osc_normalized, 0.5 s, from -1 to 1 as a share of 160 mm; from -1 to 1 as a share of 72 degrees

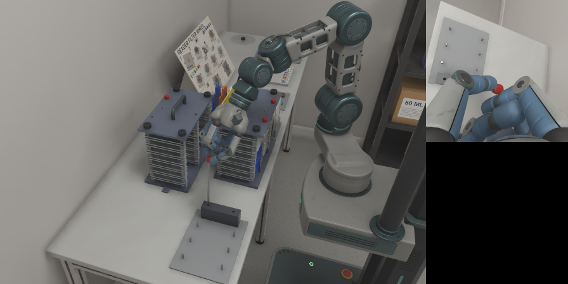R 436 173 245, 30 53 -79, 87 -49 0, 10, tips 0 -13 157, -15 0 128, 0 15 153, 23 0 97. Base. Camera 166 965 951, 25 -75 -62, -95 -32 1

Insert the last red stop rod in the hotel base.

[-0.008, 0.007, 0.220, 0.000, 0.000, 0.000, 1.00, 0.000, 0.000, 0.000, 0.000, 0.000, 0.000, 0.000, -0.008, -0.004, 0.000, 0.000, 0.000, 0.000, 0.000, 0.000]
